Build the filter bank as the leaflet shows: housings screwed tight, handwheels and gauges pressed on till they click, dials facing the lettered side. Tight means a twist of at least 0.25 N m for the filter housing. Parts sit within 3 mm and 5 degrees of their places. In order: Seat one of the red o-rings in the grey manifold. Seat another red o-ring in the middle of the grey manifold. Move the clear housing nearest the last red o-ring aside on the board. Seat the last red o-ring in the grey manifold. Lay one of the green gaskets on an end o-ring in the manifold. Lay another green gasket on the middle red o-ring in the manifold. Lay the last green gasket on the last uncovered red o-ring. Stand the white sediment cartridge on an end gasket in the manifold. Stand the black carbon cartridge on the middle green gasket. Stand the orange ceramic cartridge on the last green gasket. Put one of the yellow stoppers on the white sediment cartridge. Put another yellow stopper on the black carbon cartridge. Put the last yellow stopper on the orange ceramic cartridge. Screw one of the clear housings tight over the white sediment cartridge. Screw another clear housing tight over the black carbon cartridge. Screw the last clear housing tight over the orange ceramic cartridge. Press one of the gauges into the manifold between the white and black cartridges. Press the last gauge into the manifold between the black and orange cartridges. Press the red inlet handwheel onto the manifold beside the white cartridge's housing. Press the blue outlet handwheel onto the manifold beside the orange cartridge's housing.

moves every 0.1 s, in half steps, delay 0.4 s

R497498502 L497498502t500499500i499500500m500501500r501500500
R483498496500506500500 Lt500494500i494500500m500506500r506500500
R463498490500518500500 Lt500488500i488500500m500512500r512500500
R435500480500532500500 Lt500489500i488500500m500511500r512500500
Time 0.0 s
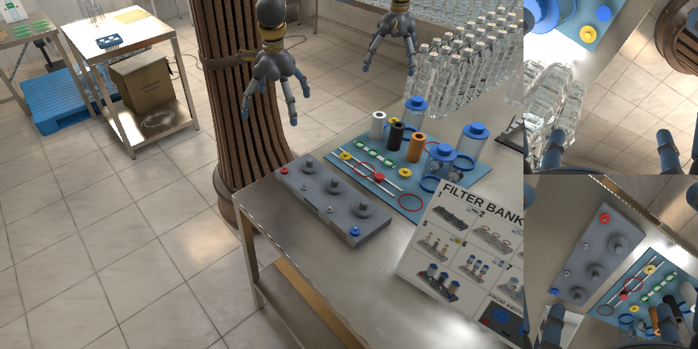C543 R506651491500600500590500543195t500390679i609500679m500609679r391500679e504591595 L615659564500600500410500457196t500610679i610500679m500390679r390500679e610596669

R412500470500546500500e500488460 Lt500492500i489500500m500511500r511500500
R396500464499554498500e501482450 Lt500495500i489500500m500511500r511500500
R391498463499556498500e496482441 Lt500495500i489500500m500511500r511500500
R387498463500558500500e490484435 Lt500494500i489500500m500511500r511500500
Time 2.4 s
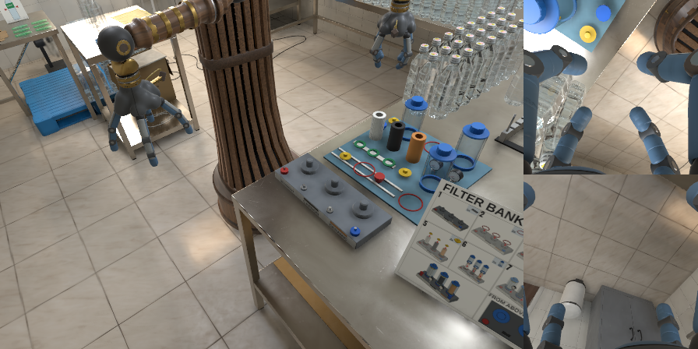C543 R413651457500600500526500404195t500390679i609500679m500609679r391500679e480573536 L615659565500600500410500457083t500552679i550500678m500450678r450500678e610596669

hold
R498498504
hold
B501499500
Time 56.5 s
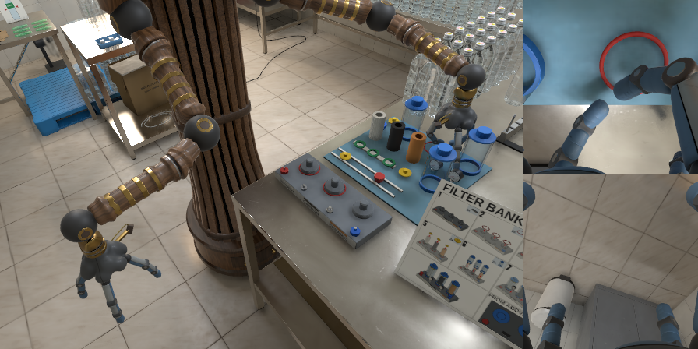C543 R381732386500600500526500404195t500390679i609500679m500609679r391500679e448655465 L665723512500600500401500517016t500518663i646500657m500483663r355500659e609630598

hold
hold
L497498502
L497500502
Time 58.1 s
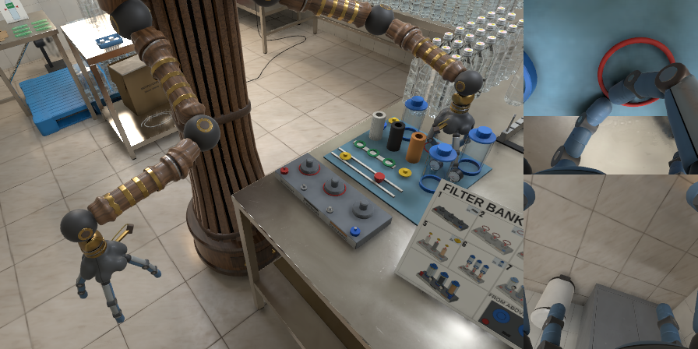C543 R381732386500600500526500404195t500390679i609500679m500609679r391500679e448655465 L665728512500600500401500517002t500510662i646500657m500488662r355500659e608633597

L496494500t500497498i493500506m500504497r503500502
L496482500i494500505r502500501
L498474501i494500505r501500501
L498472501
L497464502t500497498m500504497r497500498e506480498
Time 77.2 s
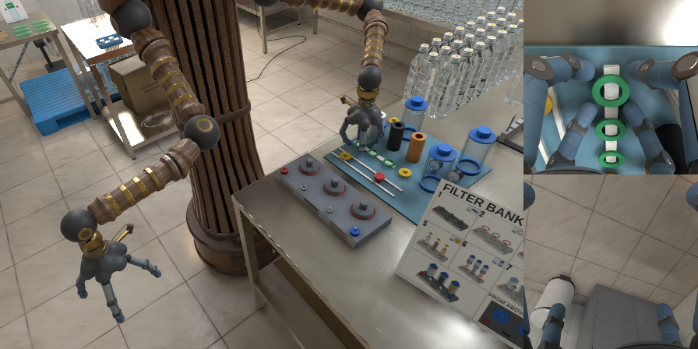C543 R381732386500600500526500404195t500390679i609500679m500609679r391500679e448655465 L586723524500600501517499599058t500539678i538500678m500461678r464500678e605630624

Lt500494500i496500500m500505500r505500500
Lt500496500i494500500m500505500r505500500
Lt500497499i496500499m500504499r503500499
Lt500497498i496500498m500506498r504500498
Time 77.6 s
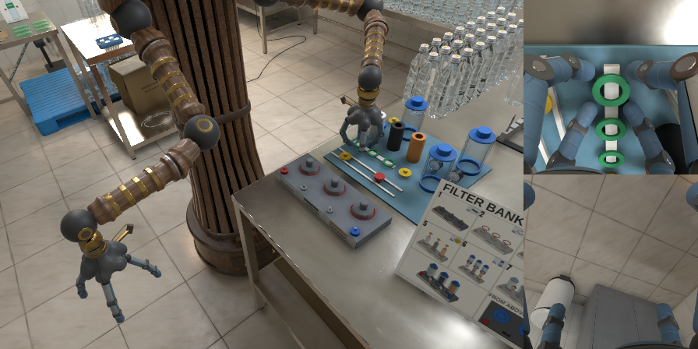C543 R381732386500600500526500404195t500390679i609500679m500609679r391500679e448655465 L586723523500600501517499599054t500537679i537500679m500463679r464500679e605630623

L497488502t500497498
L496472500
L478460488
L449458468m500504498
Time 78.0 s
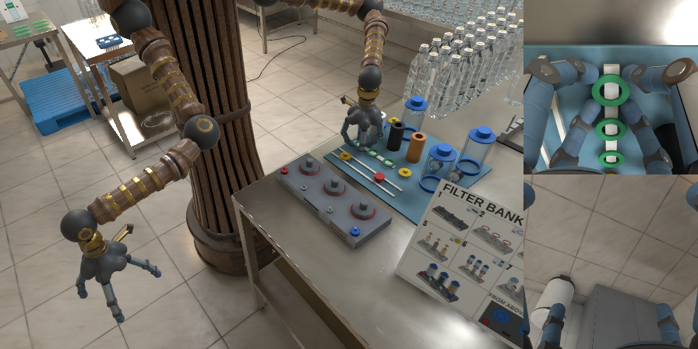C543 R381732386500600500526500404195t500390679i609500679m500609679r391500679e448655465 L586723523500600501517499599043t500531680i532500679m500468680r468500679e605630624

L424462451e517500425
L406466441
L400468436
L397470435
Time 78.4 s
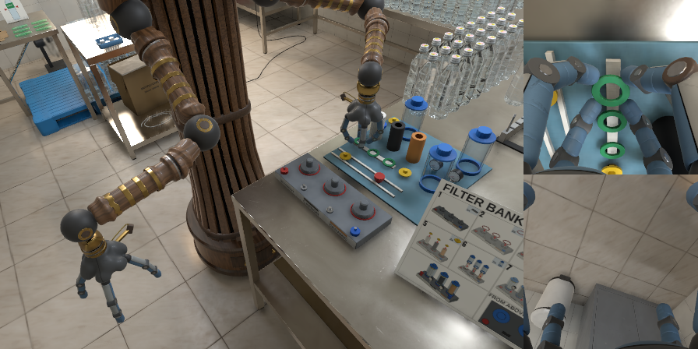C543 R381732386500600500526500404195t500390679i609500679m500609679r391500679e448655465 L585718522500600500517500599041t500530678i531500678m500470679r469500678e605629623

L398470437
L399470438e492514382
L402472439498502501500e484510382
L406474441e478510386
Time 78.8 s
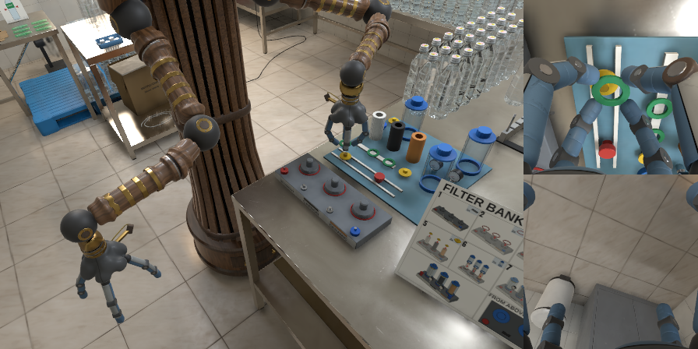C543 R380732386500600500526500404195t500390679i609500679m500609679r391500679e448655465 L566711510500600501517499599040t500530678i531500678m500470678r469500678e608631604

L423486454e476510406
L450504470
L475512487
L492506498
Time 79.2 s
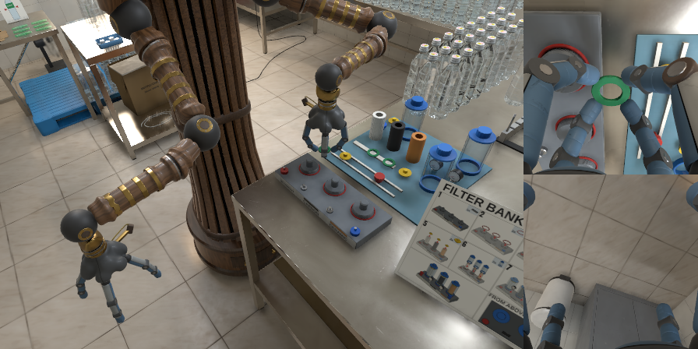C543 R381732386500600500526500404195t500390679i609500679m500609679r391500679e448655465 L542704494500600501517499598040t500530678i531500678m500471678r469500678e605634572

hold
hold
hold
hold
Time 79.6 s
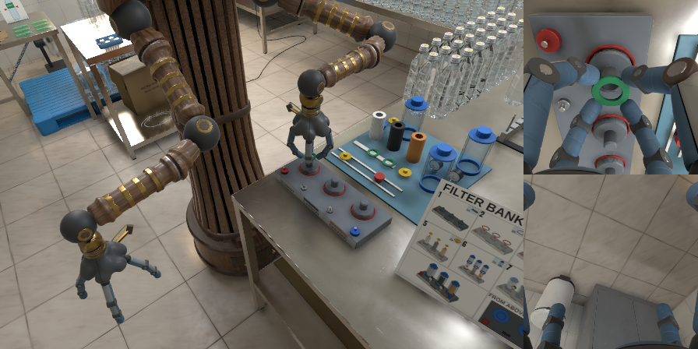C543 R380732386500600500526500404195t500390679i609500679m500609679r391500679e448655465 L533704488500600501517499598040t500530678i531500678m500471678r469500678e603636565

L500508500
L501516502
L499522503
L498524501
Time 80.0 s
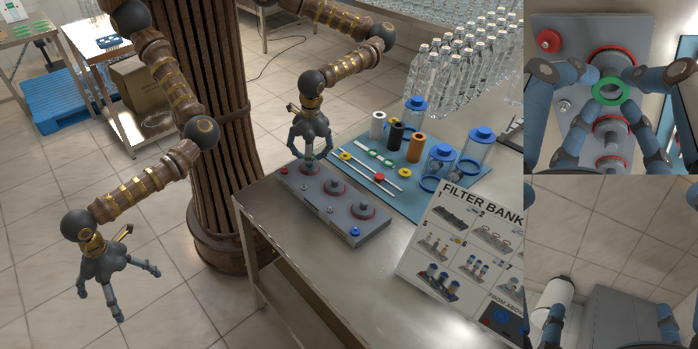C543 R380732386500600500526500404195t500390679i609500679m500609679r391500679e448655465 L533704488500600500517500598040t500530678i531500678m500471678r469500678e602636565

L498524501
L498524501
L498514501i499499500m499503499r503501499
L498502501499500498500
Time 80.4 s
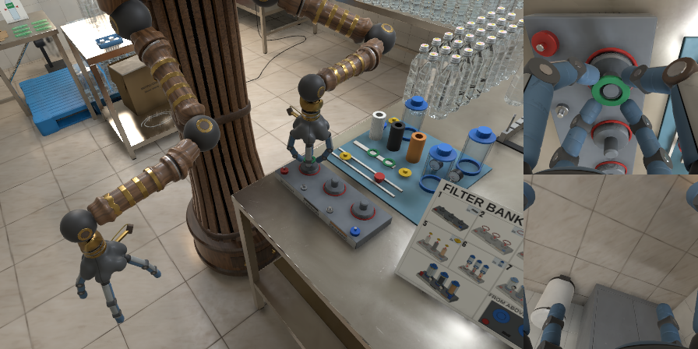C543 R380732386500600500526500404195t500390679i609500679m500609679r391500679e448655465 L533708488499600500518500598040t500530678i531501678m500471678r469500678e602638566

hold
hold
Lt500498499m500502499r501500499
Lt500499500i500501500m500501500r500499500
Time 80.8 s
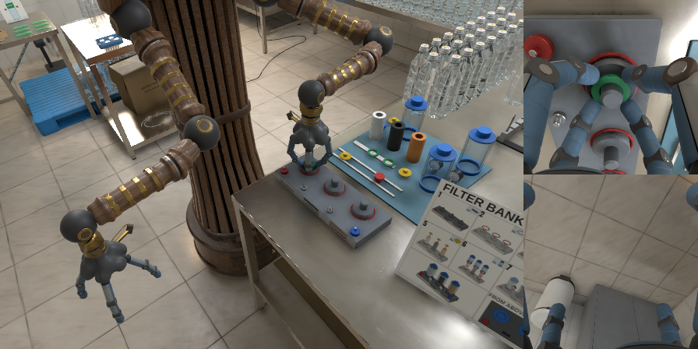C543 R380732386500600500526500404195t500390679i609500679m500609679r391500679e448655465 L533712487500600500517500598042t500531679i532500678m500470678r469500678e601640566

L499500503500498500500t500501500i501500500m500499500r499500500
L499496503t500502500i502500500m500498500r498500500
L498478501t500502500i503500500m500497500r498500500
L503456501500502500500t500503500i503500500m500497500r497500500
L525440503t500504500i503500500m500496500r497500500e518462505
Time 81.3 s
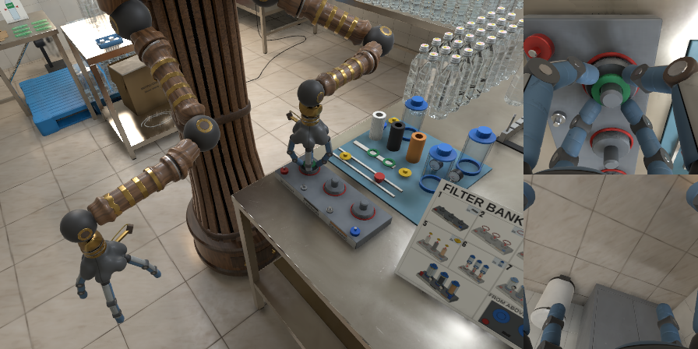C543 R380732386500600500526500404195t500390679i609500679m500609679r391500679e448655465 L533712487500600500517500598043t500532679i532501678m500469679r468500678e601640566

L554438506r497500500e524454523
L583460511502500499500m500497500e523464544
L605490512503498498500e521472555
L618514510e517480560
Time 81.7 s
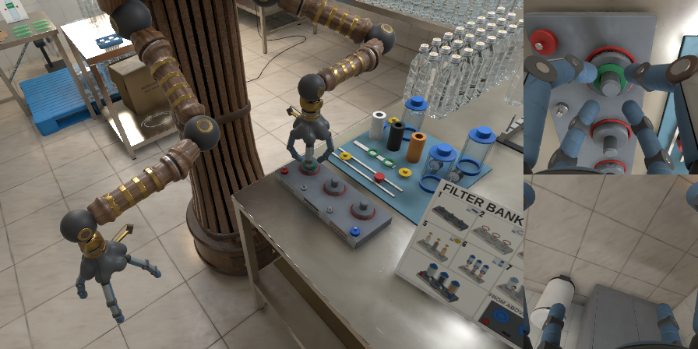C543 R380732386500600500526500404195t500390679i609500679m500609679r391500679e448655465 L534706488500600500518500598049t500535679i535500678m500466679r466500678e602638566

L619526512502498496500e512488556
L619530512i501500500e509492551
L618528510502498496500e507492545
L616528511e504492533
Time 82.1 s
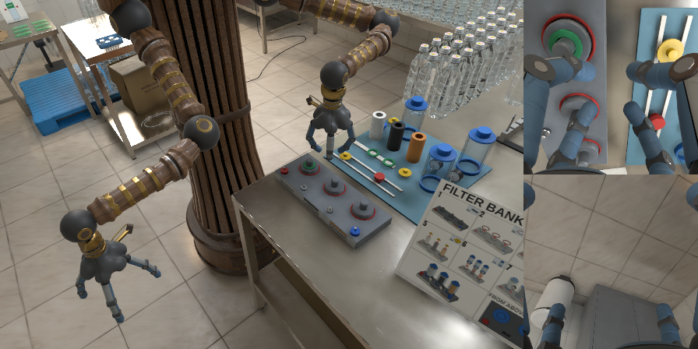C543 R380732386500600500526500404195t500390679i609500679m500609679r391500679e448654465 L554700489501600501517499599055t500537679i536500678m500463679r464500678e607630576

L615530510501498494500e503492524
L612530512e502496518
L599528511500498496500e500500512
L568530507e498506501
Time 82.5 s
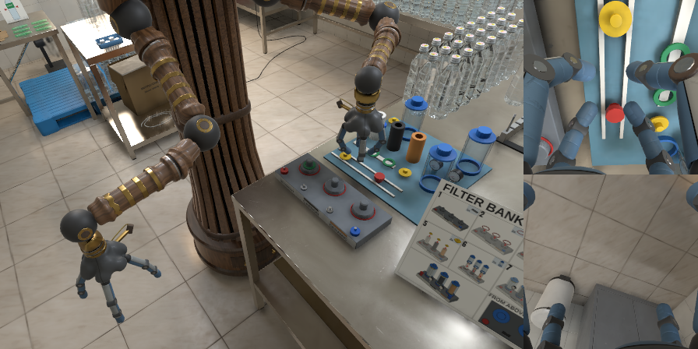C543 R380732386500600500526500404195t500390679i609500679m500609679r391500679e448655465 L581707492502600503516497599055t500537679i537500678m500463679r463500678e609628588

L534530505
L510518501
hold
L496498500501500497500
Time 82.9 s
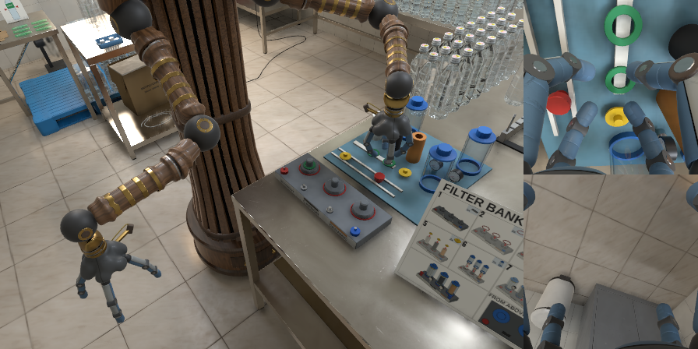C543 R381732386500600500526500404195t500390679i609500679m500609679r391500679e448655465 L604714494504600504514495599055t500537679i537500678m500463679r463500678e610627594

hold
hold
L496502500
L493508500
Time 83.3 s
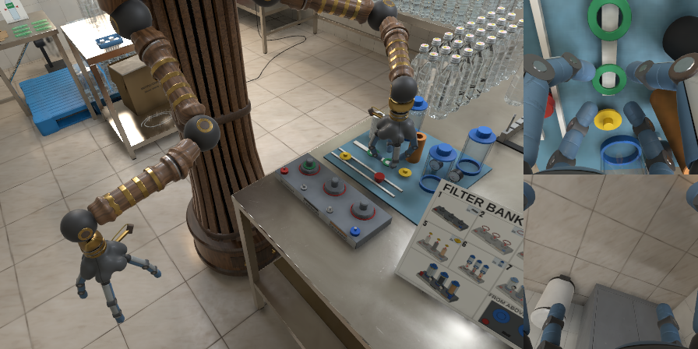C543 R380732386500600500526500404195t500390679i609500679m500609679r391500679e448655465 L607717494505600504514495599055t500537679i537500678m500463679r463500678e609628595

L494514502
L497518502
L498518501
L497516499
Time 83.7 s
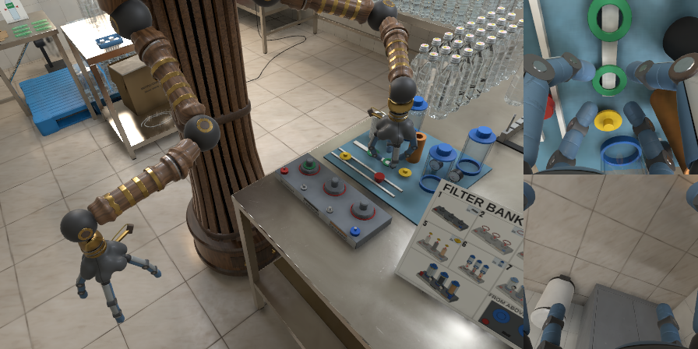C543 R381732386500600500526500404195t500390679i609500679m500609679r391500679e448655465 L607718494505600504514495599055t500537679i537500678m500463679r463500678e609628594

L498508501
hold
L497498502
hold
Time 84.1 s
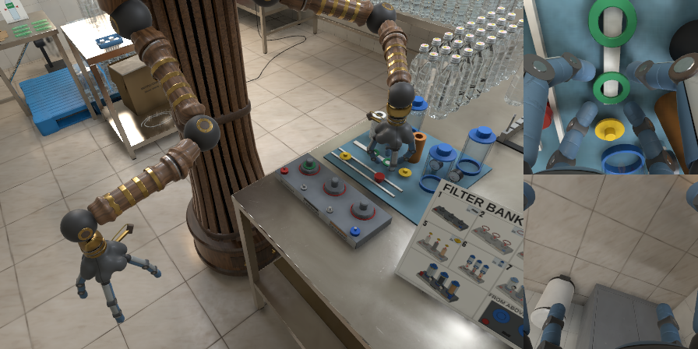C543 R381732386500600500526500404195t500390679i609500679m500609679r391500679e448655465 L607722494505600504514495599055t500537679i537500678m500463679r463500678e609631594

hold
hold
Lt500494499i496500500m500504500r504500500
Lt500494499
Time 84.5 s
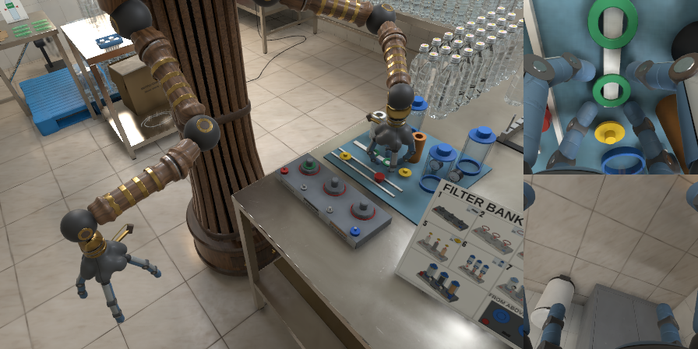C543 R381732386500600500526500404195t500390679i609500679m500609679r391500679e448655465 L607723494505600504514495599055t500537679i537500678m500463679r463500678e608631594

Lt500495500i496500500m500505500
Lt500497500i496500500m500505500r504500500
Li496500500m500504500r504500500
Li499500499m500502499r501500499
Lt500498499i498500499m500504498r503500499
hold
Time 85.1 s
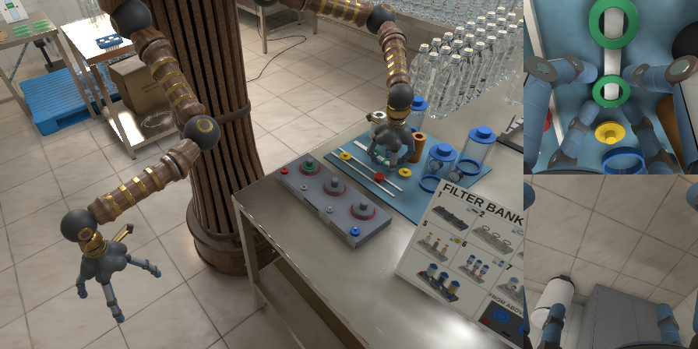C543 R381732386500600500526500404195t500390679i609500679m500609679r391500679e448655465 L607723494505600504514495599046t500532678i534500678m500466679r467500678e608631594

L497488499t500497499i497500499m500504499r504500499
L496470500
L476456489
L446454470e505482459
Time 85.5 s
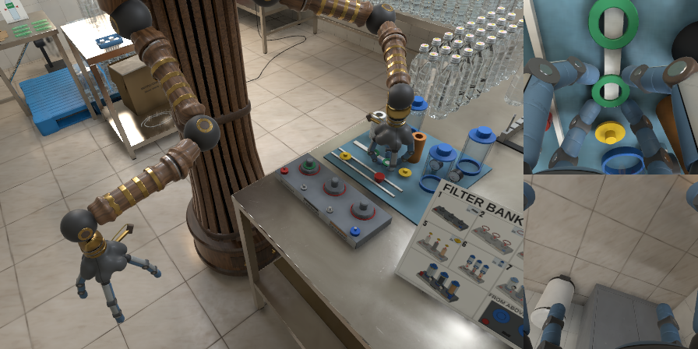C543 R381732386500600500526500404195t500390679i609500679m500609679r391500679e448655465 L607723494505600504514495599043t500531679i532500678m500468679r468500678e608631594

L418456453500502500500e501486438
L402460443i498499499e495496425
L396464441500502500500e490498414
L393464440e487498409
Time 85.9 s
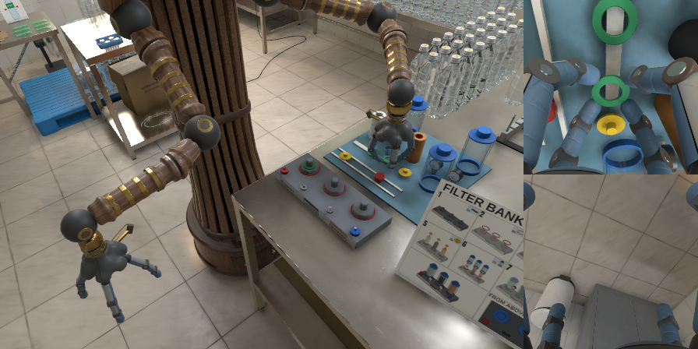C543 R381732386500600500526500404195t500390679i609500679m500609679r391500679e448655465 L605718493505600504514495599041t500530678i531501678m500469679r469500678e609629593

L393462440500502500500e482500407
L394464442e477496403
L397468442500502500500e472494404
L402476443e467498407
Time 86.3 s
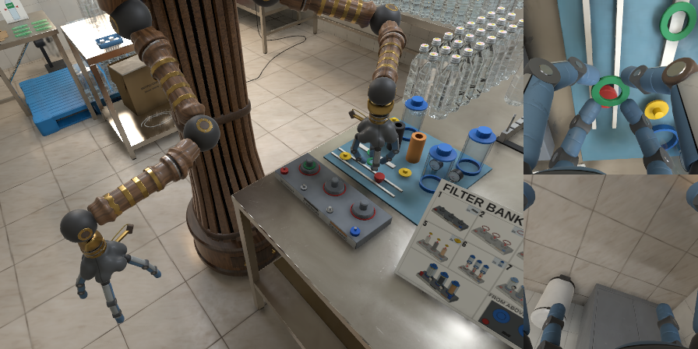C543 R380732386500600500526500404195t500390679i609500679m500609679r391500679e448655465 L585710481506600504515495599041t500529678i531500678m500469679r469500678e609627579

L423494457498502501500
L454518477i499500500m499503499
L481524493
L496512500
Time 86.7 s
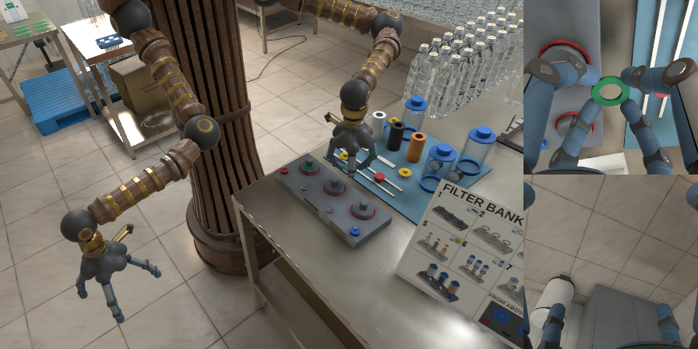C543 R381732386500600500526500404195t500390679i609500679m500609679r391500679e448655465 L562702468506600504516495599041t500529678i530500678m500469679r469500678e604626559

hold
hold
hold
L498504504
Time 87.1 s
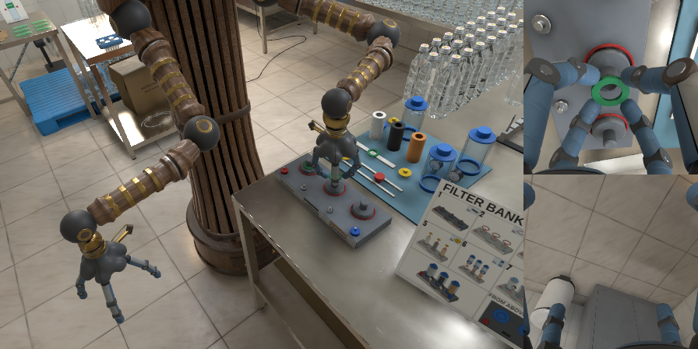C543 R380732386500600500526500404195t500390679i609500679m500609679r391500679e448655465 L551704461506600504517495598040t500529678i531500678m500469679r469500678e599628549

L499510506
L499518506
L499522503
L498524501
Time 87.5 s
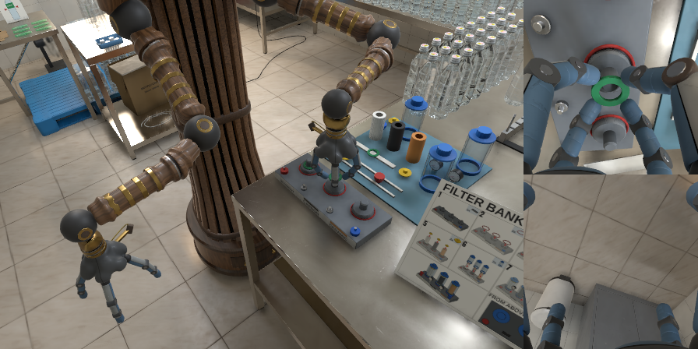C543 R380732386500600500526500404195t500390679i609500679m500609679r391500679e448655465 L551704461506600503517496598040t500529678i531501678m500470679r469500678e599629549

L497524502
L498514501
hold
hold
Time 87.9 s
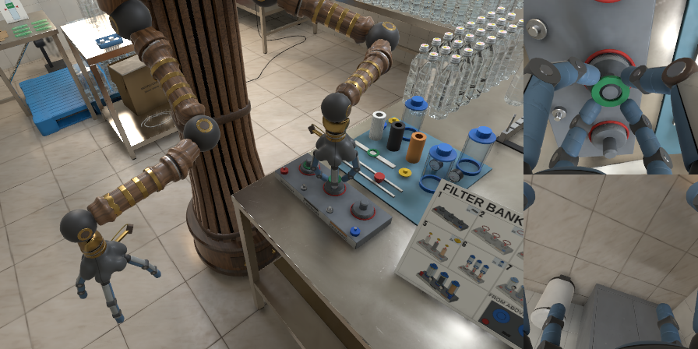C543 R380732386500600500526500404195t500390679i609500679m500609679r391500679e448655465 L551708461506600503517496598040t500529678i531501678m500470679r470500678e599631550

hold
Lt500499499m500502499r502500499
Lt500499500i499500500m500501500r501500500
L499498503500498500500t500501500i501500500m500499500r499500500
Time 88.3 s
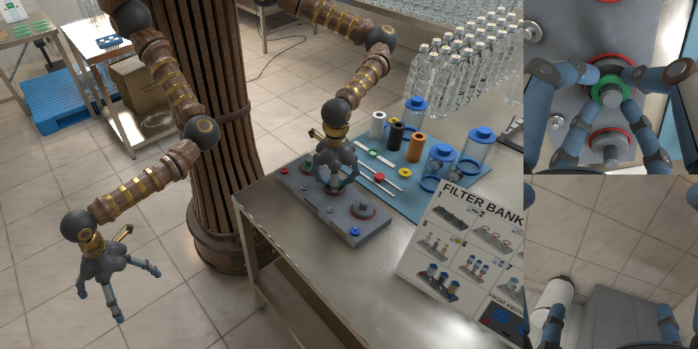C543 R380732386500600500526500404195t500390679i609500679m500609679r391500679e448655465 L551712461505600503517496598041t500530678i531501678m500469679r469500678e598633550

L499494503t500502500i502500500m500498500r498500500
L499476503t500503500i503500500m500498500r497500500e502484492
L502454506500502500500t500503500i503500500m500497500r497500500
L521438525t500504500i504500500m500496500r496500500
L543440549t500504500
L567468571499500503500e535484582
